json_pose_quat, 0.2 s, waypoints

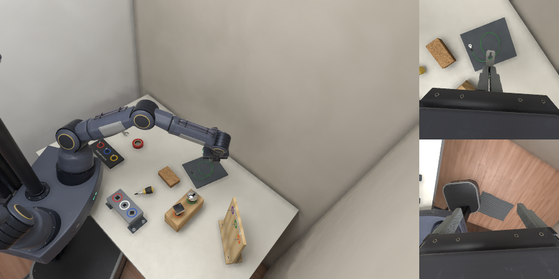R 304 -415 1195, 0 0 -100, 0 -100 0, 110. L 636 338 1015, -9 32 -94, 96 29 0, 2. Base. Camera 642 -442 2021, -3 67 -75, 97 20 14
{"right": {"position": [0.304, -0.415, 1.195], "rotation": [0.000, 1.000, 0.000, -0.001], "gripper": 0.110}, "left": {"position": [0.636, 0.338, 1.015], "rotation": [0.136, -0.589, -0.790, -0.102], "gripper": 0.002}, "base": [0.000, 0.000, 0.000]}

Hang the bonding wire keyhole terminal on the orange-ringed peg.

{"right": {"position": [0.303, -0.415, 1.194], "rotation": [0.000, 1.000, 0.000, 0.000]}, "left": {"position": [0.644, 0.299, 1.025], "rotation": [0.180, -0.652, -0.718, -0.163], "gripper": 0.000}, "base": [0.000, 0.000, -0.001]}
